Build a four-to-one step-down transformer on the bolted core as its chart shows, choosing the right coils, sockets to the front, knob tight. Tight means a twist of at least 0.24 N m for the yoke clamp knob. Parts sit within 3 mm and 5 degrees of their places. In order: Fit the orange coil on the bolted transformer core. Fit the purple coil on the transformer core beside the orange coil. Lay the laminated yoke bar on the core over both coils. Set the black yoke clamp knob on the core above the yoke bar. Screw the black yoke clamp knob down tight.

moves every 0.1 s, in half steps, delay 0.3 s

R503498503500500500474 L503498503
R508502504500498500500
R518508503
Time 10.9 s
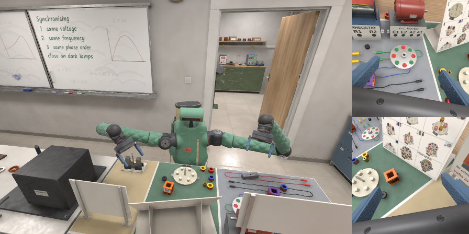C527 R439668444562565456442499418110e343684564 L619660451463566435411496546110e714714532

R535520505500494500500 L501498502
R555532507500490500500
R569544506499486498500
R580550507499484498500
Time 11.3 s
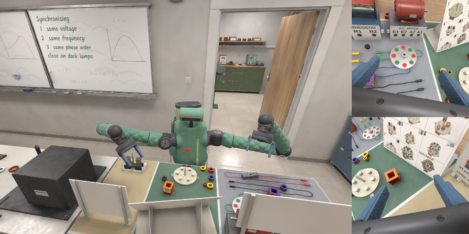C527 R444671444563565458444500417084e344683564 L619660451463567435411496546110e714714532

R582552509500484500500
R583552508500484500500
R583552508499484498500
R584556509500484497500
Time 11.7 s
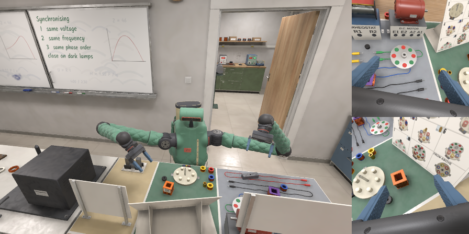C527 R460682445567565465454500411084e346677559 L619661451463567435411496546110e714714532

R575556507500486497500
R563560505499488498500
R545560505499490498500
R531560503
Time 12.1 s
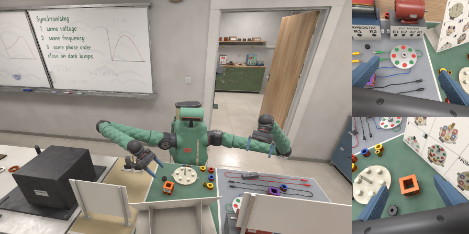C527 R476693446571565472463500407084e350671553 L619661451463567435411496546110e714714532

R517550502
R508538501
R504522502
hold
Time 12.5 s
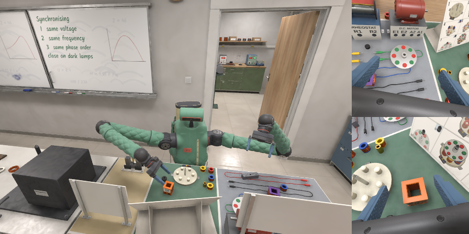C527 R485707446573564476469500405084e353669546 L619661451463567435411496546110e714714532

hold
hold
hold
hold
R498494504
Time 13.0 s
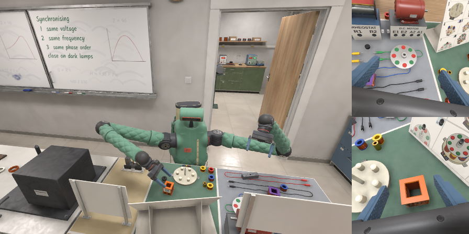C527 R486711446573564476469500405084e353669544 L619661451463566435411496546110e714714532

hold
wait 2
R500508500
R502520499500498500500
R504532499
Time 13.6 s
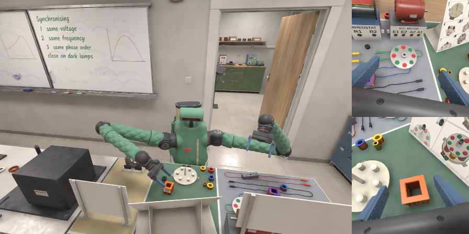C527 R486710446573564476469500405084e353669544 L619661451463566435411496546110e714714532

R506540501
R506534501
R506522501
R504510502
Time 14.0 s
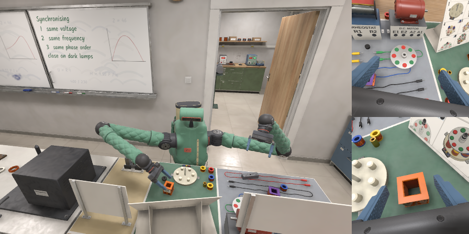C527 R487718445573564477469500405084e353670542 L619661451463567435411496546110e714714532

hold
hold
hold
R498498501500500500460
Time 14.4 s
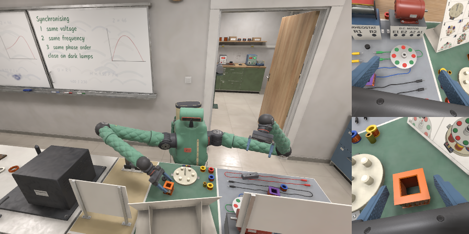C527 R487721445573564477469500405084e353670541 L619661451463566435411496546110e714714532

R498500501500500500460
R500500503500500500460
R500500503500500500460
R501500502500500500490
R501500502500500500490
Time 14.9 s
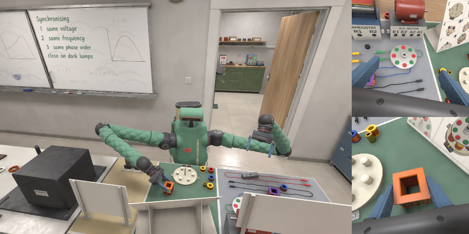C527 R487721445573564477469500405057e353671541 L619661451463566435411496546110e714714532

R501500502500500500490
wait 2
R500498503 L500496503
R500492503e504490489 L500490503e499496496
R500482503e505478491 L500480503e497486497
R500470503e505472491 L500472503e499478498
R500462503e504468489 L501464504e499472498
R500454503e504458489 L500458503e499464496
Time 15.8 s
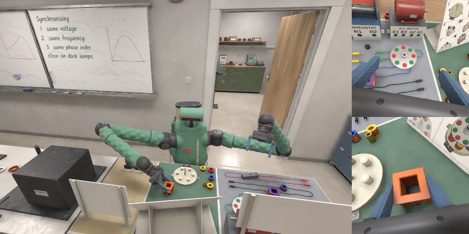C527 R487720445573564477469500405057e353668541 L619659451463567435411496546110e714712532

R500448503e504452492 L500452503e498458494
R500444503e505452493 L500446503e497456493
R500446503e505454493 L500446503e495458491
R500450503e505458491 L500452503e497462493
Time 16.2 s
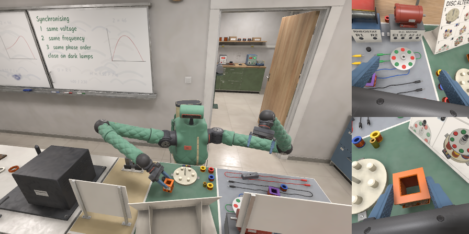C527 R487713445573564477469500405057e353663541 L619652451463566435411496546110e714706532

R500452503e504458489 L501454502e498462494
R500454503e504456489 L501456502e500462497
R500454503e504452489 L500454503e499460498
R500452503e505452491 L501454504e499460498
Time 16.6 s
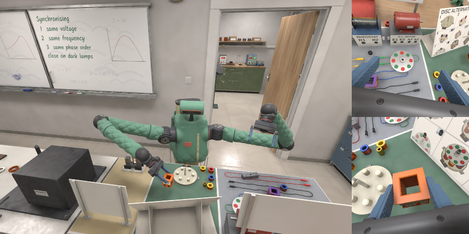C527 R487701445573564477469500405057e353651541 L619640451463567435411496546110e713693531

R500452503e505454491 L500454503e499460496
R500452503e504456489 L500454503e498462494
R500452503e504454489 L500452503e498460494
R500452503e504454489 L500454503e499460496
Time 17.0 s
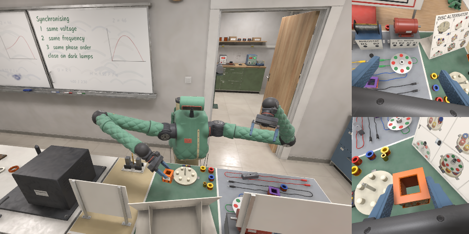C527 R487692445573564477469500405057e353641541 L619631451463566435411496546110e714684531

R500450503e505452491 L501452502e499458496
R500456503e504454489 L500456503e499462496
R500456503e506454488 L501456504e499462496
R500452503e504454489 L500452503e499460496
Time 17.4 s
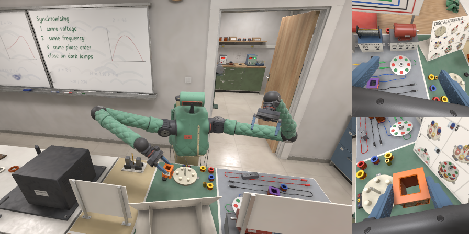C527 R487682445573564477469500405057e353631541 L619621451463566435411496546110e714674531

R500450503e505454491 L500452503e499460496
R500454503e505456491 L500456503e499462496
R500456503e504456489 L503458503e499464496
R500452503e504454489 L501454502e498462494
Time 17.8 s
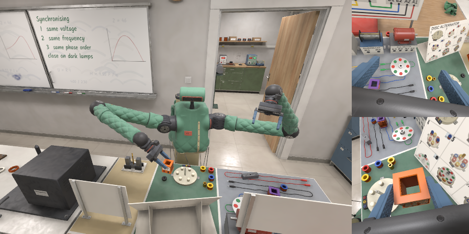C527 R487674445573564477469500405057e353624541 L619612451463566435411496546110e714666531

R500450503e504452489 L500452503e498460494
R500452503e506452488 L500454503e499460496
R500454503e506454488 L501456504e499460496
R500454503e506454488 L501456504e499460496
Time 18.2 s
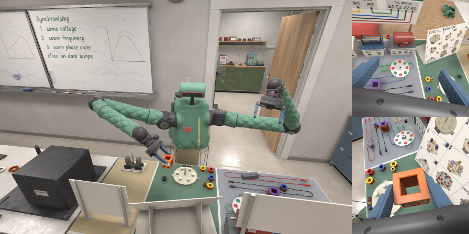C527 R487663445573564477469500405057e353612541 L619602451463566435411496546110e714655531

R500462503e506456488 L500462503e500464500
R500470503e506462488 L500470503e500472500
R500478503e506474488 L500478503e499484496
R500486503e506486488 Le498494494
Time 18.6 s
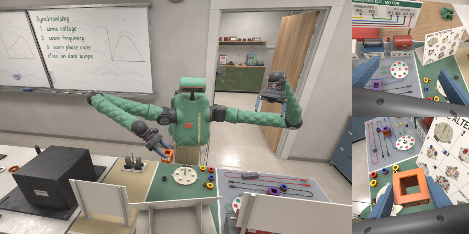C527 R487654445573564477469500405057e353602541 L619593451463566435411496546110e714645532

Re504496489 L501494502
hold
hold
hold
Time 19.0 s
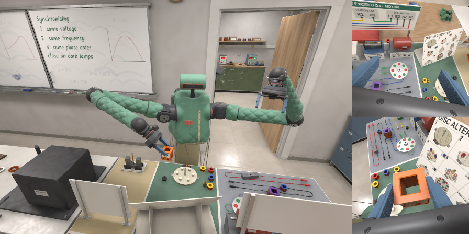C527 R487650445573564477469500405057e353599541 L619590451463567435411496546110e714642532

B500501500
B499505499
B498511498
B498517498
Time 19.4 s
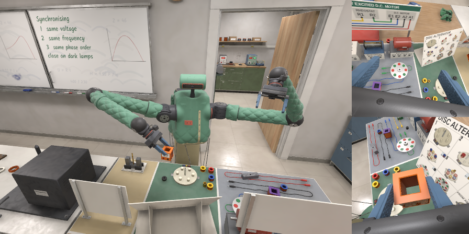C527 R487650445573564477469500405057e353599541 L619589451463567435411496546110e714642532

B497523497
B496529496
B495535496
R501494504 B495539495
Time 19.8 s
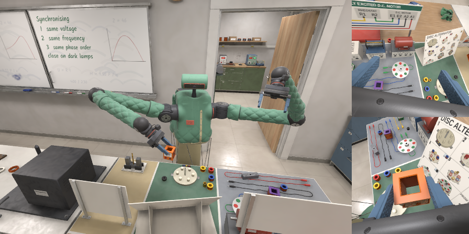C527 R493650447573564476469500405057e360599544 L625589452463567435412496547110e721643533

B494543494
B494548494
B493553494
B492556493
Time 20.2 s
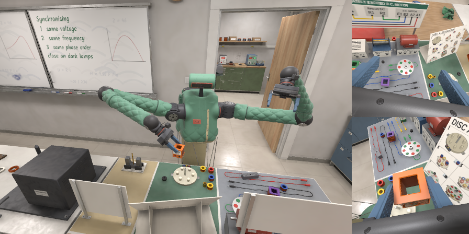C527 R507650452573564475467500405057e375599551 L639589455462567436412496548110e736642534

B492559492
B493560492
B492562492
B491564492
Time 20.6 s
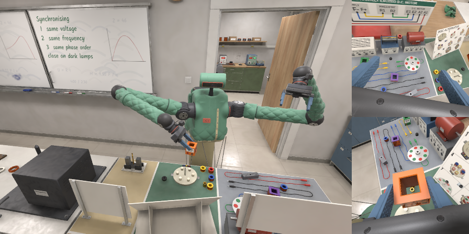C527 R528650458572564473465500406057e398599560 L660589458460566437414496550110e759643535

B491566492
B492566492
L507498505 B492564492
B491565492
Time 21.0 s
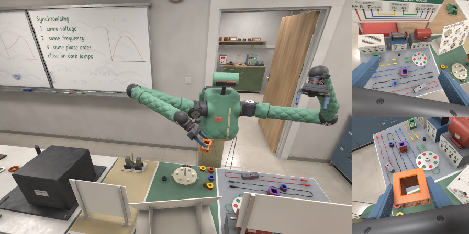C527 R552651465571564472463500407057e425600570 L683589462459567438415496552110e784642536

B492563492
B492561492
B492558492
B493555493
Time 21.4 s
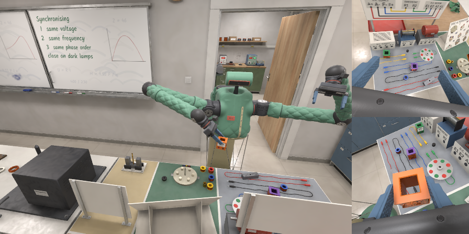C527 R577650471571564470461500408057e452599579 L709589465457566439416496554110e810642536

B493552493
B494547494
B494544494
B495539495
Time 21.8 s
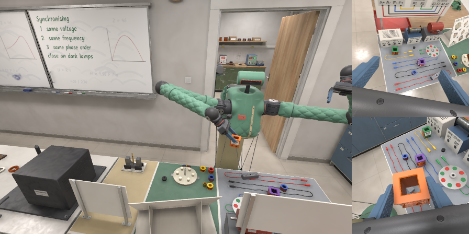C527 R598650476570564468459500409057e475599587 L730589467456566440417496556110e833642536

B496534496
B496529496
B497522497
B498517498
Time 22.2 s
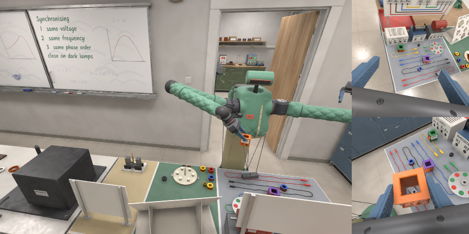C527 R612650478569564467457500410057e489599591 L743589467455566440418496557110e845642535

B498511499
B499505499
hold
hold
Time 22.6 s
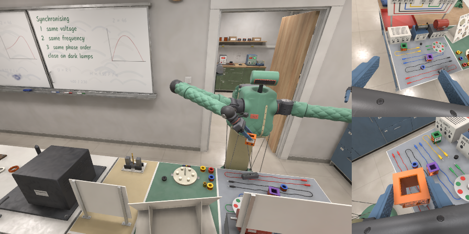C527 R620650480569564467456500410057e500600594 L751589468454566441419496558110e856642535

hold
hold
hold
R492498499 L490506503498500501474
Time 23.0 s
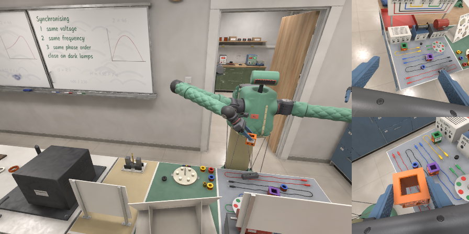C527 R620650480569564467456500410057e500599594 L751589468454567441419496558110e856642535

R474500493500502500500 L474516500498498501500
R452504485500506500500 L452528498497496500500
R433506474500508500500 L429540498496496501500
R415508468500508500500 L415550496496496501500
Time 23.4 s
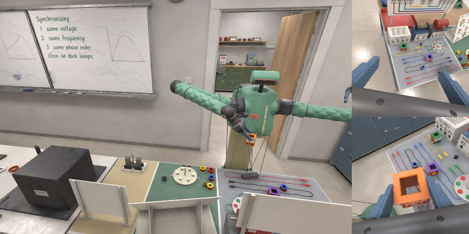C527 R618651480569564467456500410057e500600595 L749591468454566440419496558110e856643535

R406510466500510500500 L414552495494494499500
R400512462498510501500 L414556495494494499500
R400512462498510501500 L415556496494494502500
R400510462500512500500 L417556495494496502500
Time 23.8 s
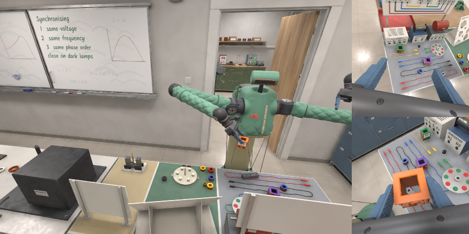C527 R599653472567564462450500413057e495611600 L731602466457564436416498554084e850645526

R403508462501512502500 L419556496494498502500
R403510465501512502500 L419556496e451522449
R401510467498512501500 L420558493496500501500e449524449
R398510466498514501500e497512497 L418560491494502502500e446534451
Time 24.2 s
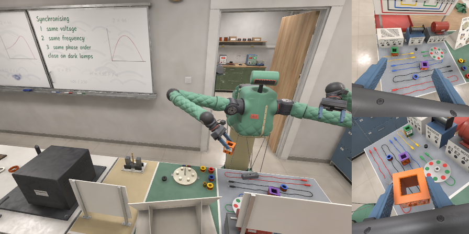C527 R579657464564564458444500417057e492620603 L714614465459561432414499552084e842648517

R397510467498518501500e497514497 L417564490497506503500e444542453
R398510472500518500500e497516497 L422566486497508503500e446546459
R397512475501518502500e499510496 L425568486497510503500
R395506474500522503500e499506496 L426566485497514503500
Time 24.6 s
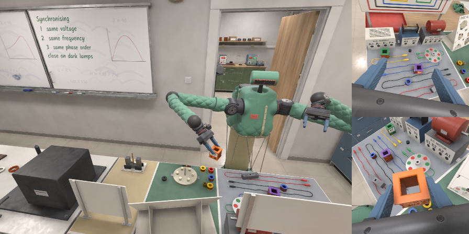C527 R557660456559565452436500423057e490627605 L695627463457558431415500553084e831653507

R394508477498524501500 L428570484497516503500
R394510480500524500500 L429572482497520503500
R392510481500524500500 L432574480497524503500
R392508484498526501500 L437576476497530503500
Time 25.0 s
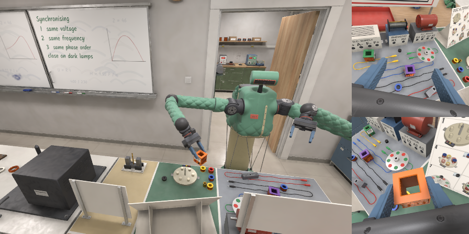C527 R530664449549566443424500435057e489636607 L676645458449556435421500561084e818665498

R393508488498530501500 L443576474498534501500e480556498
R390508494500534500500 L452572475498536501500e486548501
R389508499501534502500 L462566474498538501500e487542503
R393508504500536503500 L470562475500538500500e491532502
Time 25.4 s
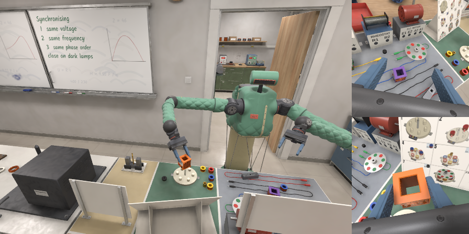C527 R506668444537566434413500451057e488639608 L661663453436555447436500577084e813678496

R397506509498538501500e501490504 L478554476501536502500
R403506514498538501500e502476506 L487548477501536502500
R405502520498540501500e503464503 L494544477500538500500
R414502523498538501500e505454506 L502536478499536498500
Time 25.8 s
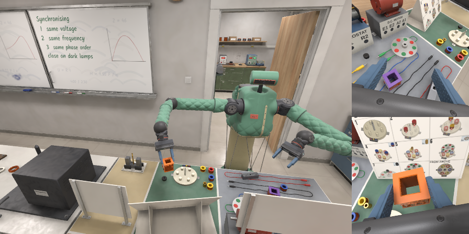C527 R482672443519566427403501476057e488642609 L653677447423555467460500592084e811685497

R418502525498538501500e506452498 L508534478499536498500
R424504527500538500500 L511534478500538500500
R430504528500538500500 L511534478500538500500
R434502530500540500500 L512532477499538498500
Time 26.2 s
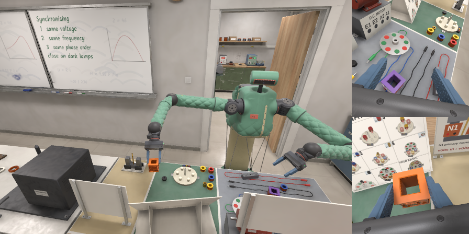C527 R461674446497566425400500505057e489630612 L652687442418556489487500599084e810688497

R438500532498538501500 L512534480500536497500
R444498535500538503500 L512538480500536497500
R446498538501538502500 L511546481499534498500
R450498537500538500500 L504556489499524498500
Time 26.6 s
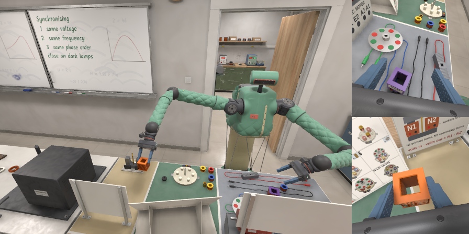C527 R445676452476566429406501533057e493615612 L654695437418556513515500599084e803694496

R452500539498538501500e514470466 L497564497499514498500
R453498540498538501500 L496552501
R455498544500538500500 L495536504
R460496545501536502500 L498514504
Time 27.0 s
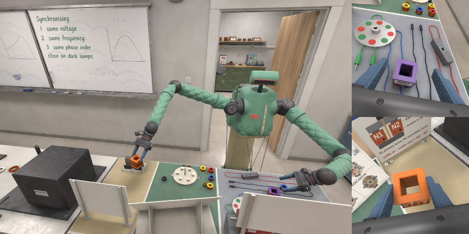C527 R433678460456566439419500558057e498601609 L655707433423557528534500594084e796700494

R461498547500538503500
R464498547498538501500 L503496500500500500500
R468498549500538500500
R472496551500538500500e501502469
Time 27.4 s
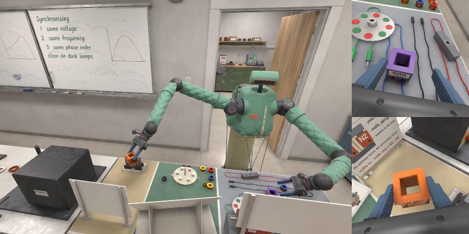C527 R424679468442566451436500576057e499598607 L654713434423557528534500594084e795702495

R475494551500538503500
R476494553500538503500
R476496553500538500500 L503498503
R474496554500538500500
